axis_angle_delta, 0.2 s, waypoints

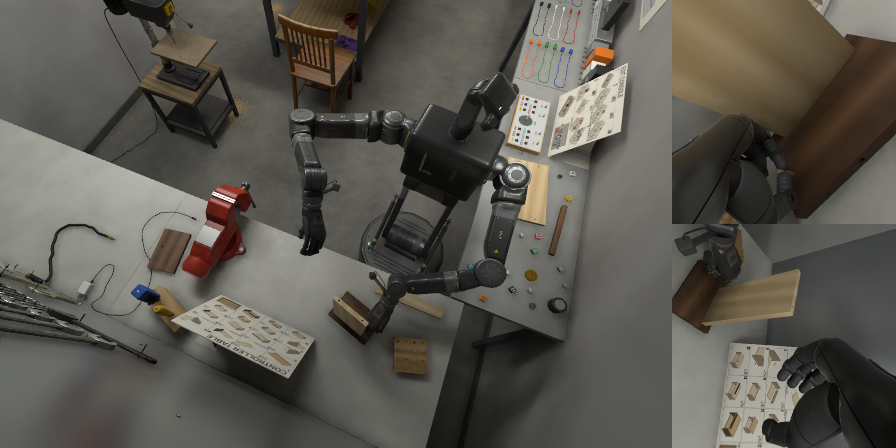R 538 -275 332, 50 -28 -82, 50 87 0, 44, tips 15 17 124, 21 76 125, 4 76 125, -13 77 121, -27 78 110. L 612 48 20, 20 23 -95, -94 31 -13, 0, tips 17 -38 106, 19 -53 108, 6 -45 63, -10 -43 56, -22 -42 51. Base. Camera 830 13 1380, -35 -21 -91, -50 87 -1

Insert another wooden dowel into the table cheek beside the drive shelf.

right position: 0.0 0.0 0.0; rotation: -0.36 0.88 0.31 0.1; gripper: 4.4; thumb: 0.0 0.0 0.0; index: 0.0 0.0 0.0; middle: 0.0 0.0 0.0; ring: 0.0 0.1 0.0; little: 0.0 0.0 0.0
left position: -0.2 0.1 -1.3; rotation: 0.23 0.96 0.18 0.4; thumb: 0.4 -2.5 -1.8; index: 0.6 2.3 -2.0; middle: 0.0 0.0 0.0; ring: 0.0 0.0 0.0; little: 0.0 0.0 0.0
base: 0.0 0.0 0.0
